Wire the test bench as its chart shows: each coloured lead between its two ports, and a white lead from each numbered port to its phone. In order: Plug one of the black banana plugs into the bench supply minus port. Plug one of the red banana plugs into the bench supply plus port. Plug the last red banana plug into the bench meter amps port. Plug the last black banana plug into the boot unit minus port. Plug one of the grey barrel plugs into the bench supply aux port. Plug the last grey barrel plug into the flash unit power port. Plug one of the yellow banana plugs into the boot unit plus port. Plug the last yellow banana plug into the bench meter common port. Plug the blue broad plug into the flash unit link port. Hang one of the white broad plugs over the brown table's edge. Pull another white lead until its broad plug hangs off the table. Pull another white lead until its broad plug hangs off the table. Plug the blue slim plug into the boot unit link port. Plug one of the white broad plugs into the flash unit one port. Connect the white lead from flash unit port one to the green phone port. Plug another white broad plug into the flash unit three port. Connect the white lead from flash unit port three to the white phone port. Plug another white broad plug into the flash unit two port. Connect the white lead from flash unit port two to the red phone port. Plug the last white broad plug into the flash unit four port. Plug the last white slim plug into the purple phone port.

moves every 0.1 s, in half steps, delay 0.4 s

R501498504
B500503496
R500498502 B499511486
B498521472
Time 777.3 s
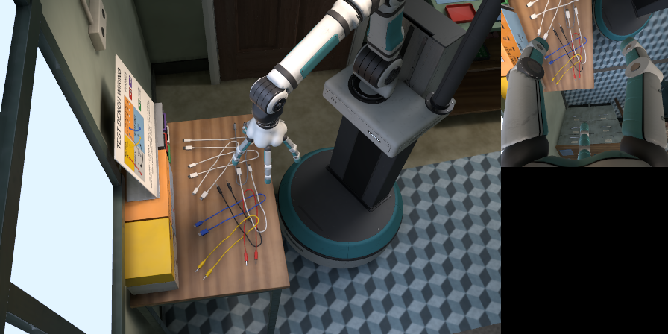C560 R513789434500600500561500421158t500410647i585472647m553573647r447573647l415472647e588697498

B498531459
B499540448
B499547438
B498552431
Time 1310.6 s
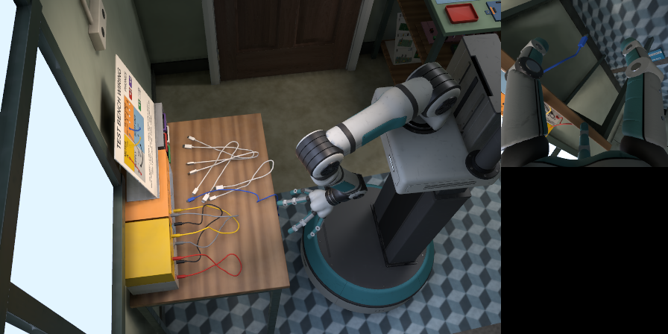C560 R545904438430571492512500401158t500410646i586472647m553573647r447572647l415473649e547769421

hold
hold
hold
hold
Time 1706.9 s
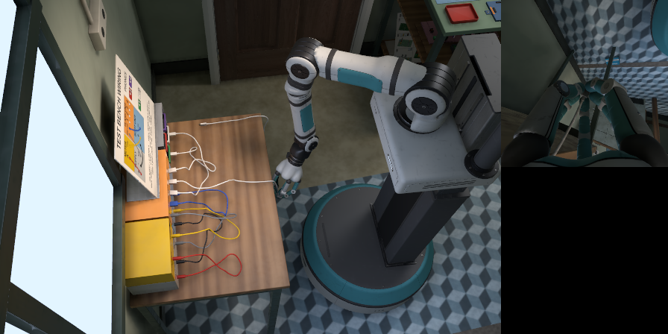C560 R529921469462582457553481417012t500489647i514495647m509512647r491512647l486495647e545769500

Ri492502501
Rt500506497i491502493m495493496r505493496l510503495
Rt500511494i485504487m491488492r509487492l516505491
Rt500515492i481505483m489484489r512483488l521507488
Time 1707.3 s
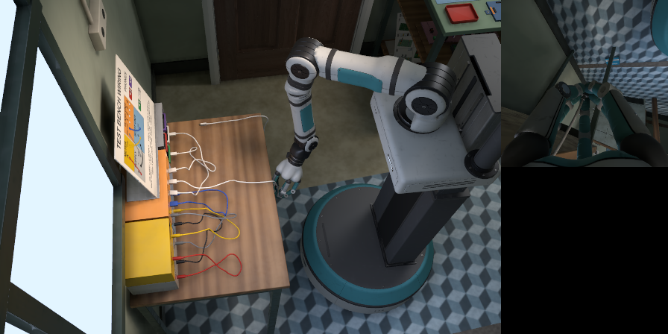C560 R529921469462582457553481417011t500489647i511497649m509512647r492512647l487496647e545769500

Rt500510495i485503489m492489493r509488492l515505492
Rt500504498i492501495m496495497r505494496l508502496
hold
hold
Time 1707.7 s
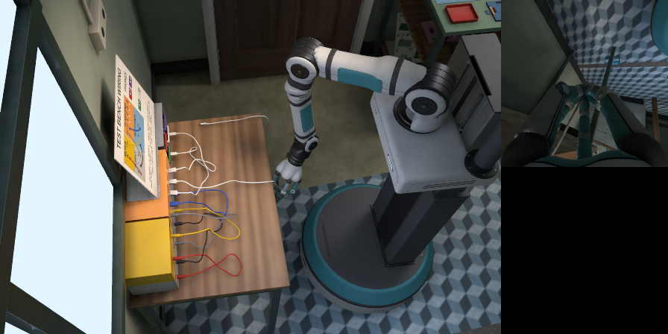C560 R529921469462582457553481417005t500492646i508499647m507509645r493509646l490497646e545769500

hold
hold
hold
Rt500503498i493500495m496497497r504495496l507502496
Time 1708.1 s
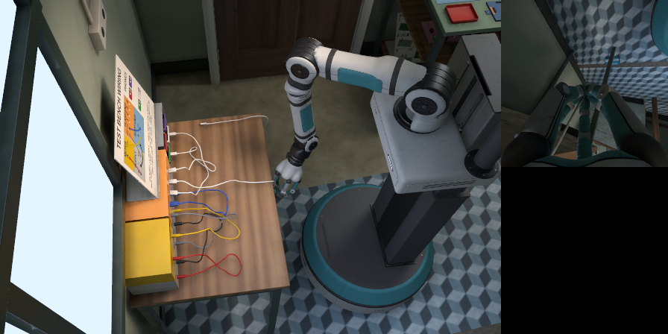C560 R529921469462582457553481417006t500491646i509499647m508509646r493510646l490497646e545769500

Rt500496500i502497498m501502499r499501499l499499499
Rt500487501i511494500m505508501r495508500l490496500
Rt500486501i514494500m506510501r493509500l488495500
Rt500488501i512495501m506510502r494509501l488496501
Rt500494500m504506501r496505501l493498501
Rm502502500
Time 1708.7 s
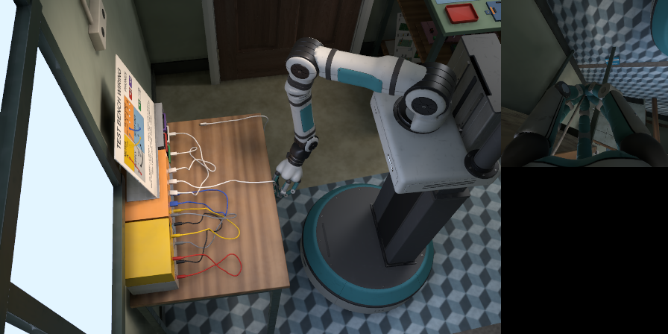C560 R529921469462582457553481417012t500487646i511497646m509511645r491511646l487496646e545769500

hold
R500500496
R499502492
R497504490
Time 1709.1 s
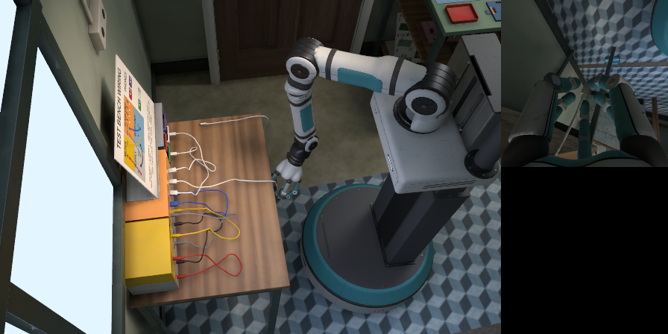C560 R529921469462582457553481417033t500476647i523493647m514520647r486519647l477492647e545769500

R497504490
R499502492
hold
hold
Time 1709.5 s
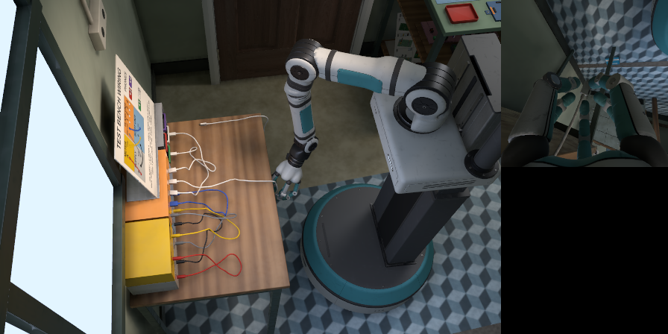C560 R529922467462582457553481417033t500475647i523493647m515519647r486520647l477492647e544769499

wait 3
R502500502t500504500i496501500m498497500r502497500l504501500
R502502502t500505500i495502500m497496500r503496500l505502500
R502504502t500505500i495502500r503496500l506502500
Rt500505500i494502500m497496500r503495500l506502500
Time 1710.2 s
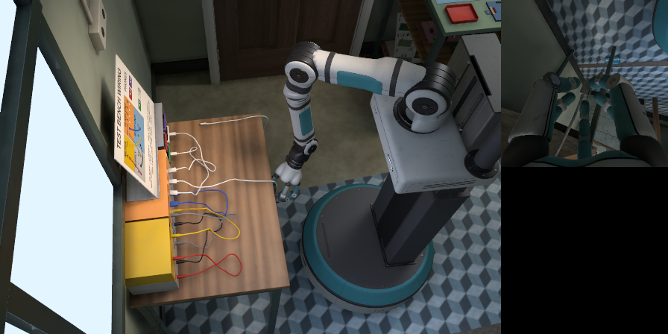C560 R529922466462582457553481417033t500475647i523493647m515519647r486520647l477492647e543770497

Rt500505500i494502500m497496500r503495500l506502500
Rt500505500i494502500m497496500r504495500l506502500
Rt500505500i494502500m497496500r504495500l506502500
Rt500505500i494502499m496496500r504495499l506502499
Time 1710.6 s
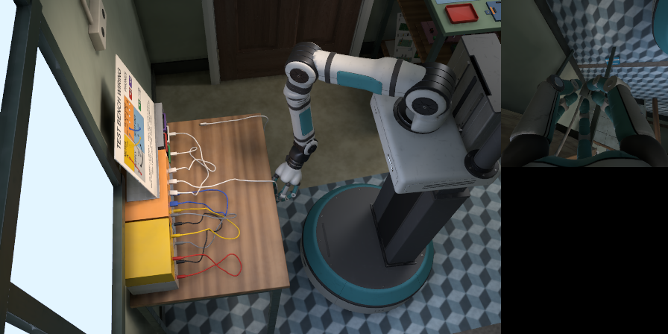C560 R529923467462582457553481417024t500480647i519494647m512516647r488516647l481494647e544770498

Rt500505500i493502499m496496500r504495499l507502499
Rt500502499i497501498m499498499r502498499l503501498
Rt500506496i491503494m495492494r506493494l509503494
Rt500511493i484505490m491487490r509487490l516505490
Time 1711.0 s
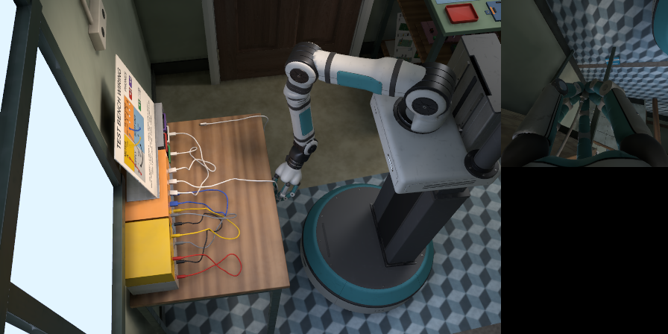C560 R529923467462582457553481417013t500486647i513496648m509512647r492511647l487496648e544771498

Rt500513491i481506487m489484487r511484487l519506487
Rt500513492r510485489l518506488
Ri482505488
R504494500t500512493m490485489r509486490l517505489
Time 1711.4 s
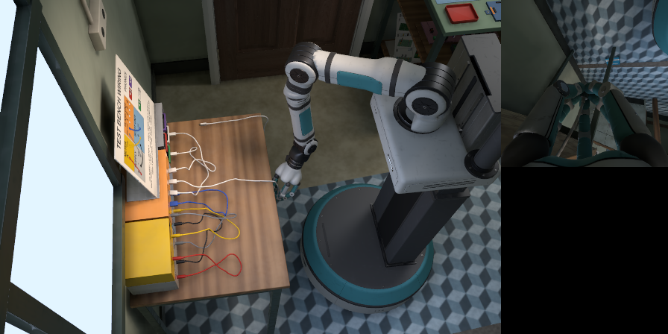C560 R529923467462582457553481417009t500488647i511497647m508511647r494509647l489497647e544770498

R512482501
R524460503498502500500
R536430502494508497500
R534404504489522491500
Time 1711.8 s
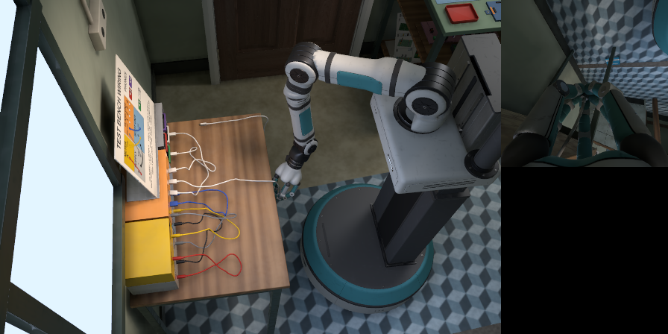C560 R529923467462582457553481417007t500488646i510497646m507510646r494508646l491497646e544770498

R518386502480542481500r510486489l518506488
R500378500471560474500
R486380502465572473500
R469396508461580475500
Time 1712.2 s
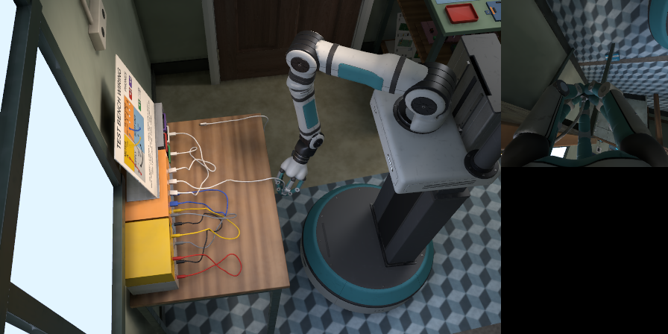C560 R534912467461581457549478415007t500488646i510497646m507510646r494508646l491497646e544763501

R448424516454584478500
R431448524450586482500
R420466528448584483500
R416472530445582485500
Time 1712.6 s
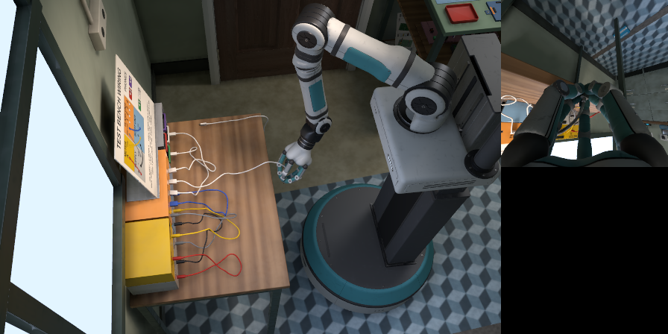C560 R533886468456580459501454411007t500488646i510497646m507510646r494508646l491497646e547738501

R416474530441580487500
R418474528439578490500
R418474528435576492500
R418474530431572491500
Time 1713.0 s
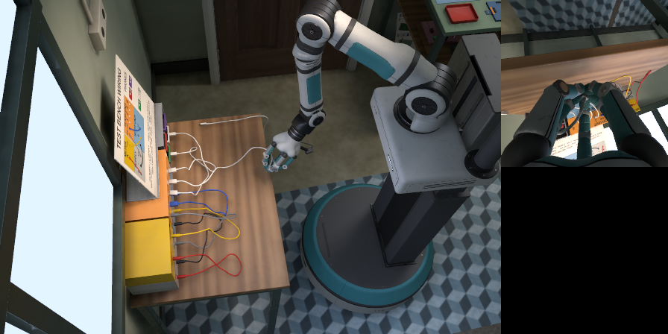C560 R517876473442573463445432451007t500488646i510497646m507510646r494508646l491497646e549729499

R416474530428570493500
R416472530424566497500
R418474530422562498500
R418474530419558500500
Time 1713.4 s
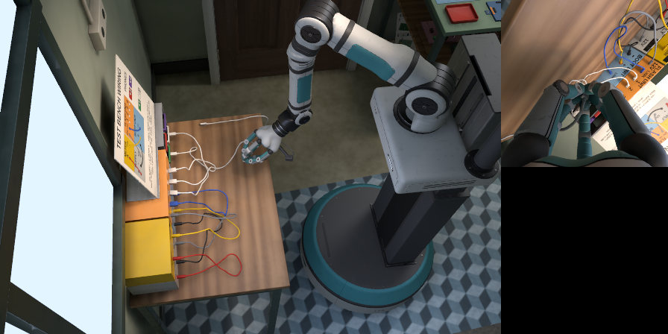C560 R495869480427561470432434532007t500488646i510497646m507510646r494508646l491497646e548730497

R416474528415554502500
R416476528415550504500
R416478528419542506500
R421486520433532506500
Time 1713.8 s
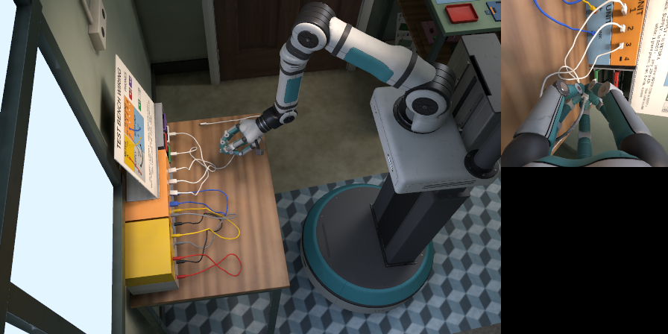C560 R476863487415547475460473588007t500488646i510497646m507510646r494508646l491497646e546734495

R428498509455520504500
R434506500475510503500
R436512496
R444514495498502500500
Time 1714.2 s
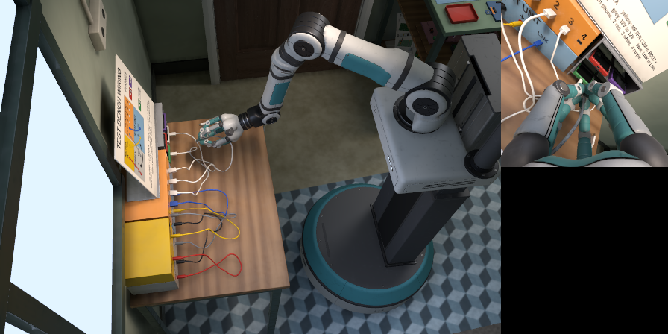C560 R459859492408533480487524596007t500488646i510497646m507510646r494508646l491497646e544739495

R458512495
R474506497
R490500499
hold
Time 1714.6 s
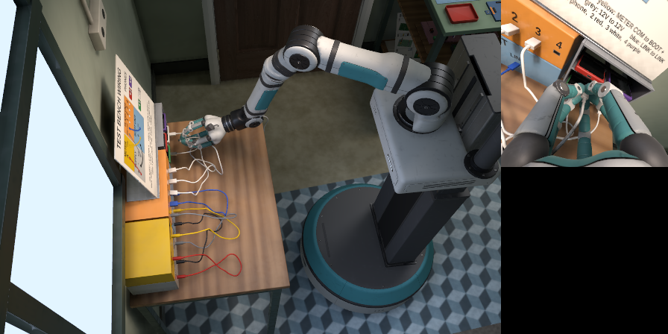C560 R442862492406529481493540591007t500488646i510497646m507510646r494508646l491497646e541750491

hold
hold
hold
R496500500503502508500
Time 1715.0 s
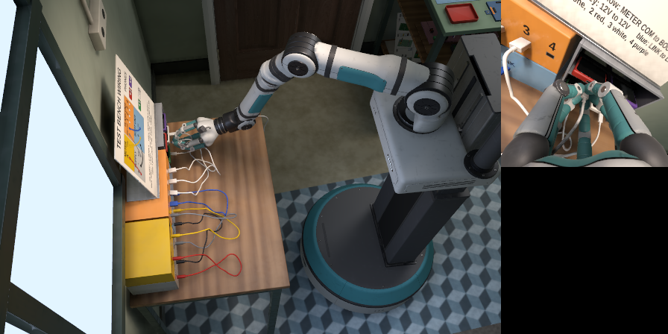C560 R439863491406529481494540592007t500488646i510497646m507510646r494508646l491497646e540753490

R492502499506504515500
R492504497506504515500
R492500499506504515500
R492500499
R492498499
R494496499
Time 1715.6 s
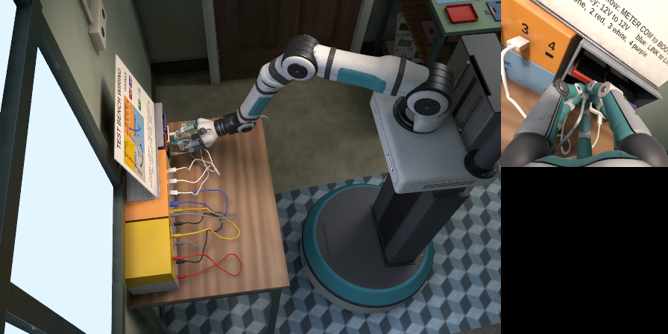C560 R437863491404523484493537593007t500488646i510497646m507510646r494508646l491497646e539757489

R494496499
R490496499
R490496499
R490496499
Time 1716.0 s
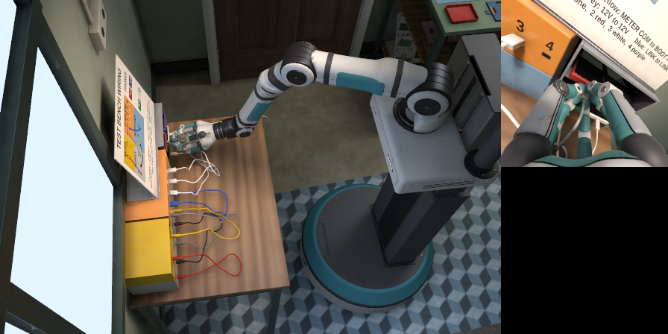C560 R436863491403518485492534594007t500488646i510497646m507510646r494508646l491497646e539760488

hold
R492496497
hold
hold
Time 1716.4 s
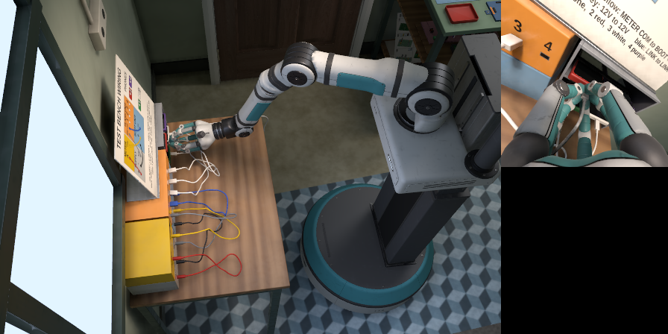C560 R435863491403519485493534594007t500488646i510497646m507510646r494508646l491497646e539760488

R490496497
R486496496
R486496496
hold
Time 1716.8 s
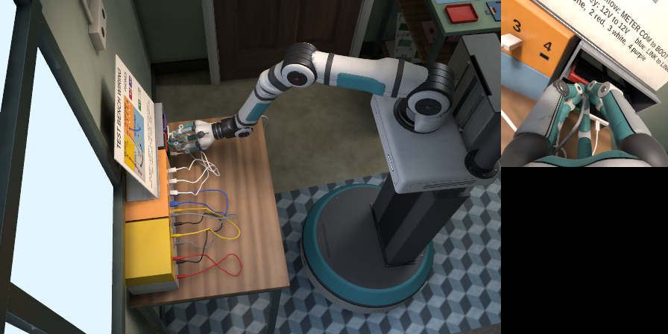C560 R435863491403519485493535594007t500488646i510497646m507510646r494508646l491497646e539761488

hold
R486496498
R482496498
hold
hold
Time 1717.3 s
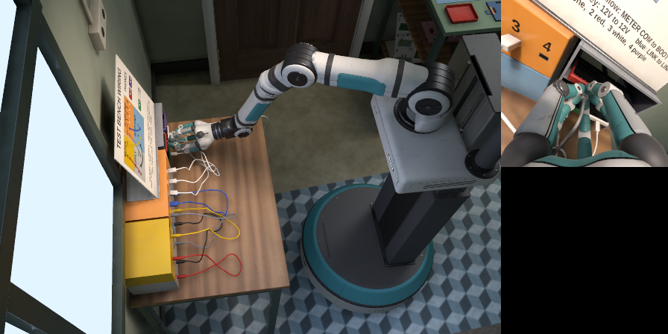C560 R434863491403519486493535594007t500488646i510497646m507510646r494508646l491497646e539761487

hold
R496496498
R502496498l517505489
Rt500507495i489503492m494490493r506492493l511503492
Rt500497499i501499498m501500498r499502498l498499498
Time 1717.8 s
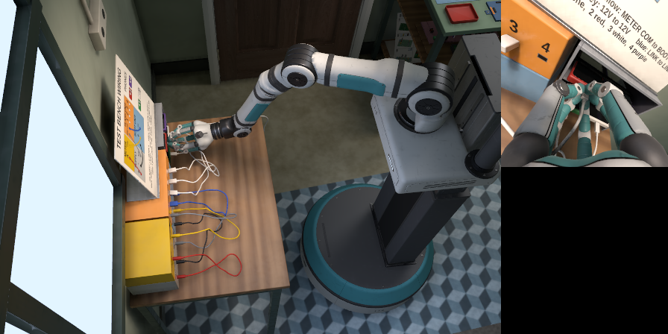C560 R433863491403518485493535594007t500488646i510497646m507510646r494508645l491497646e539761487

Rt500491500i510496500m505506500r494509500l490497500
Rt500490501i511496501m506507501r494509501l489496501
Rt500491502i511496502m506508502
R504498500t500496501i505498501m503504501
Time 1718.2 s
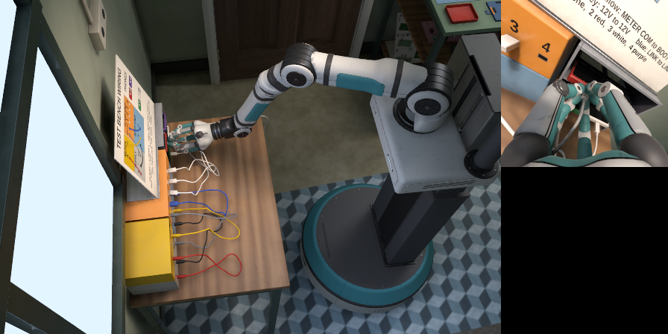C560 R434863491403518485493534594008t500488646i510497646m507511646r494509645l490497646e539761487

Rt500499500m501501500
R506498501t500499500i501500500m501501500r498502501l498500500
R516494502t500496500i504499500m503503500r496505501l495499500
R530488504t500495500i505499500m503504500l495498500
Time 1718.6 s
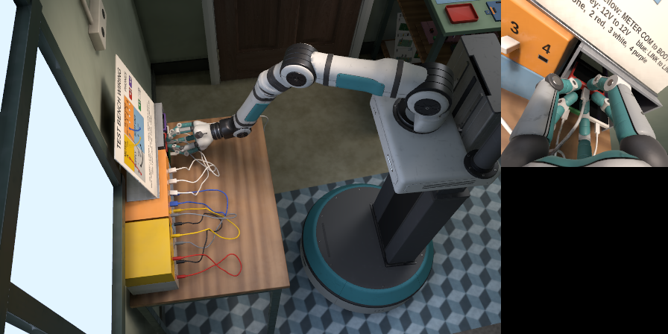C560 R433863491403518485492534594027t500478647i521493646m513518647r488517646l480493646e539761487

R546480506
R556470507500500498500r499502500
R565448508501500492500l499500500
R575428509499500488500
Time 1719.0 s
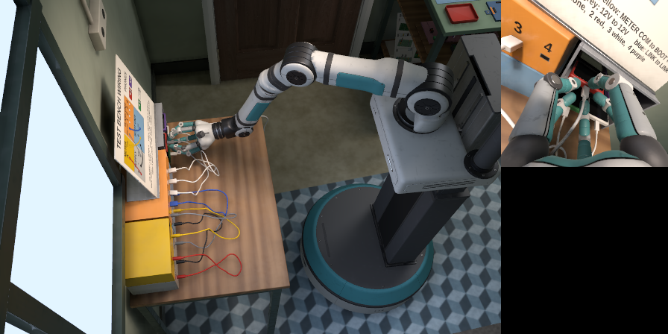C560 R437862491403518485492534594035t500474647i524492646m515520647r485521647l476492646e539758488

R587420517494500483500
R593424530489502478500
R599440549477508475500
R601458565467514472500
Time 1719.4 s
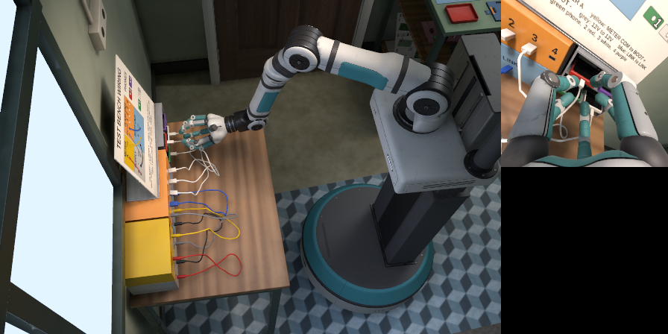C560 R451852493404524486495535594039t500472647i526492647m516522647r484522647l474491647e542741491

R602470573464518469500
R601476575464522469500
R596480572465524473500
R585482565471522476500
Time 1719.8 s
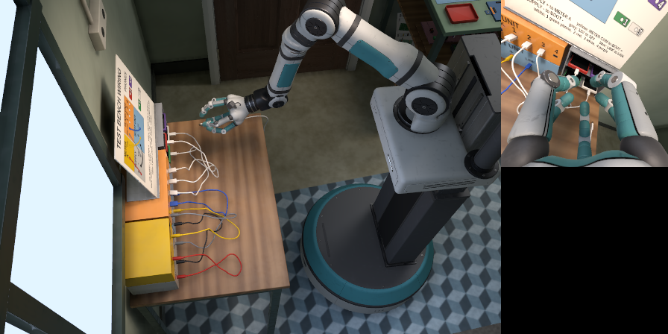C560 R472840503409539486508549587039t500472647i526492647m516522647r484523647l474492647e554718499

R563486548480518481500
R539490529489512489500
R519496512495506495500
hold
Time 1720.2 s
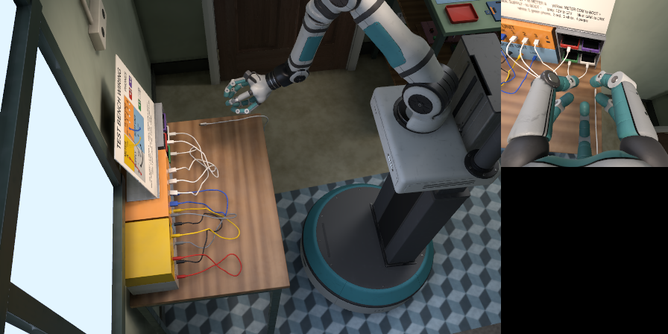C560 R490836517415552489530564571039t500472647i526492647m516522647r484523647l474492647e565708505

hold
R502498500
Ri501499500l499500500
Rt500491503i513496504m505507503r495507503l487496504
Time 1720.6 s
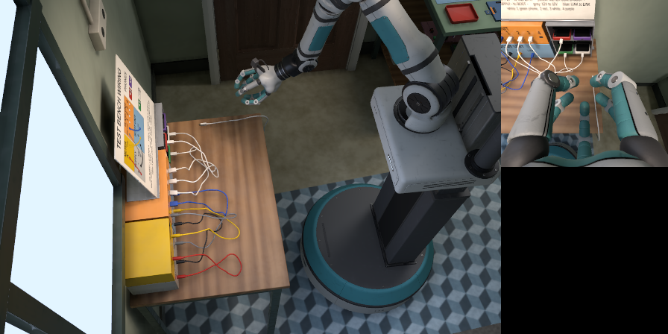C560 R497835523418557491539566564039t500472647i526492647m516522647r484523647l474492647e572702508

Rt500474506i539487505m517524506r483523506l461487505
Rt500454504i561480498m528539503r474536503l439480498
Rt500449498i567478484m528539499r473537499l432478484
Ri547485483m523531494r477532494l453485483
Rt500479495l475492486
Rt500491497i512496491l488496491
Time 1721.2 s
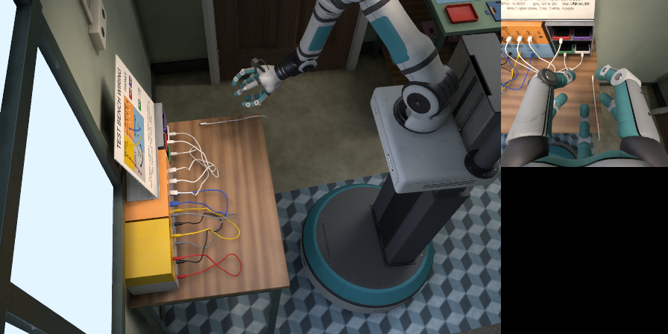C560 R497835523418557491539566564087t500448653i559481653m530542652r470541653l442481653e572702508

Ri510497492l490497492
R502498498502500498500t500502499m499499499r500499499
R504502500509498495500t500507500m497496500r503496500
R505508505519494490500t500510500m495493500r505493500
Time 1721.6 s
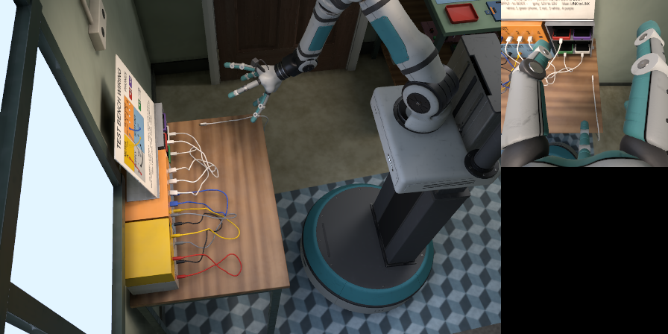C560 R497835523418557491539566564158t500410647i605466636m552571647r448572647l395466635e572702508

R507516509537488478500t500511500m494492500r506492500
R506524513550484468500t500510500m494492500r506492500
R507526511553482464500t500507500m494491500r506492500
R507524511549484464500t500505500m494491500r506491500
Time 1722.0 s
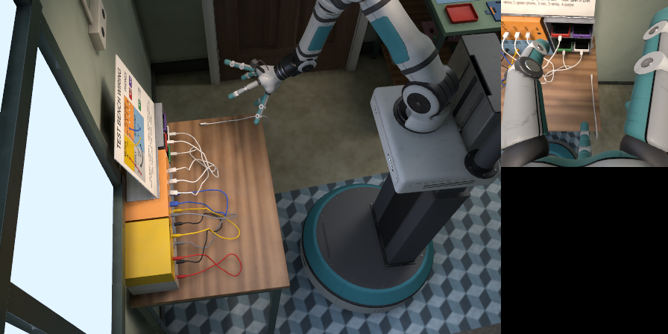C560 R497836523420559493540562567156t500414647i613464629m550569647r450570647l387464629e572702507

R507520511540484467500t500505500m493491500r506491500
R507516509532486470500t500506500m493491500r506491500
R505514509528488473500t500507500m493491500r506491500
R505516507518484472500t500508500m493491500r507491500
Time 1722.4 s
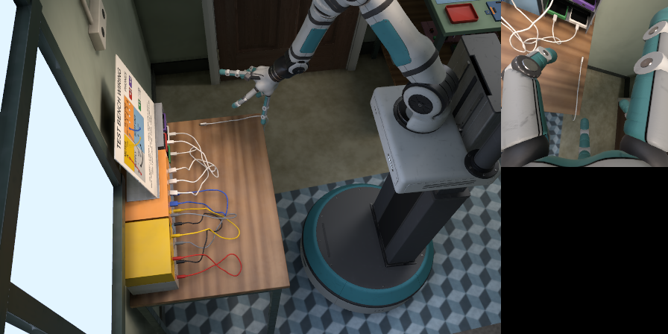C560 R499842527435576508540525588131t500426647i613464629m543559647r457560647l387464629e570700501

R507518509508482471500t500508500m493490500r507491500
R508518515505482472500t500508500m493490500r507491500
R508526519502478466500t500508500m493490499r507490500
R507538523496468453500t500508500m493490495r507490496
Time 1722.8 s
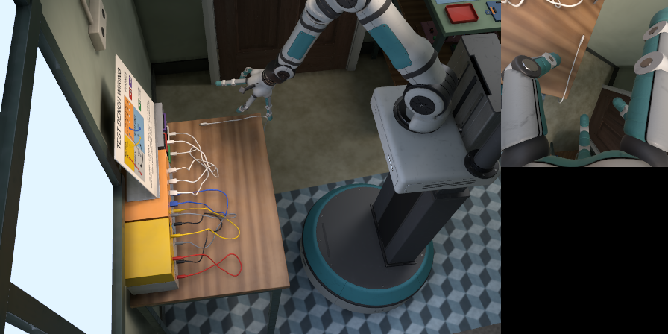C560 R500846529451585521532495595109t500433647i613464629m535548647r464549647l387464629e567700496

R509546527490460448500t500509499m493490490r507490491
R511552526484460454500t500510499m493491488r507491488
R511558522482468466500t500511498m494492490r506491489
R508562513486480480500t500511494m494492494r506492493
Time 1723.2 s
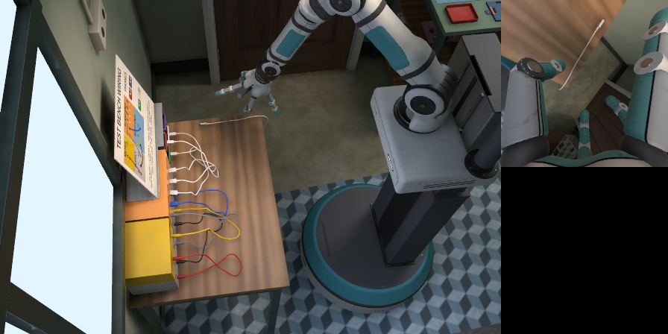C560 R502852532471594518513486598085t500443647i613464629m527537646r472538647l387464629e564703496

R505564505493492491500t500511491m494491498r506491497
R504564500496498498500t500510489m494491499r506491499
R502558500t500510492m497496500r503496500
R502544500t500510495m497496500r503496500
